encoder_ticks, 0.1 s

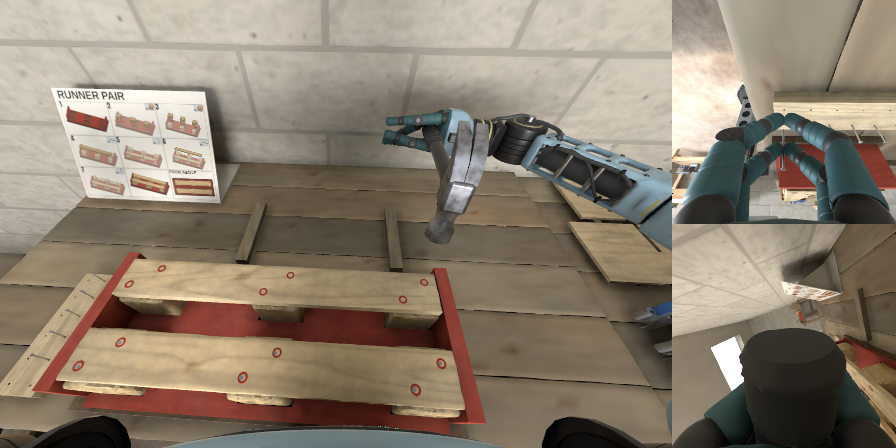R joints 88 56 -94 83 5 51 -79, 579 -117 257, 21 98 0, -31 7 -95, 0, tips 19 22 128, 19 31 141, -19 11 140, -19 -12 140. L joints 96 117 -102 78 -70 102 -41, 184 599 48, -3 -48 -88, 100 -6 0, 0, tips 19 8 131, 19 -7 131, -19 -8 131, -19 7 131. Torso joints 621. Base. Head 0 50. Camera 130 1 504, 64 0 -77, 0 -100 0
3047,2681,980,2989,2100,2626,1146,0,19,22,128,19,31,141,-19,11,140,-19,-12,140,3139,3383,888,2936,1253,3208,1577,0,19,8,131,19,-7,131,-19,-8,131,-19,7,131,621,0,0,2048,2049,2622

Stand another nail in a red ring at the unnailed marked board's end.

3057,2681,967,2991,2098,2624,1174,0,19,56,90,18,-31,119,-20,0,137,-19,-12,140,3053,3400,1031,2978,1294,3272,1626,0,19,8,130,19,-7,130,-19,-7,130,-19,6,130,624,0,0,2048,2048,2622
